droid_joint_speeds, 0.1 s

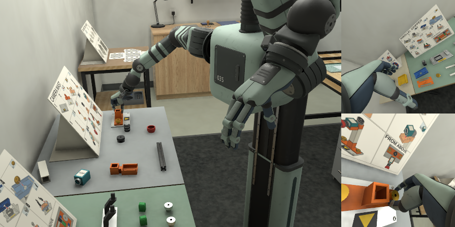R joints 102 108 43 83 24 21 -58, 256 -692 31, 1 0 -100, 48 -87 0, 15, tips 9 20 105, 13 56 105, 6 38 53, -8 37 47. L joints 154 -10 -77 113 -72 -22 -13, 397 396 442, 0 0 -100, -100 0 0, 81, tips 13 10 103, 18 -89 104, 3 -89 105, -11 -90 102. Torso joints 821. Base. Camera 750 774 710, -43 -80 -42, -87 49 -3

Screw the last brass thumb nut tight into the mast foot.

[0.00, 0.00, 0.00, 0.00, 0.00, 0.00, 0.00, 0.70, 0.014, 0.006, -0.010, 0.000, 0.000, 0.000, 0.000, 0.010, 0.010, 0.000, -0.020, 0.010, 0.00, 0.00, 0.00, 0.00, 0.00, 0.00, 0.00, 0.00, 0.000, 0.000, 0.000, 0.000, 0.000, 0.000, 0.000, 0.000, 0.000, 0.000, 0.000, 0.000, 0.000, 0.000, 0.000, 0.00]
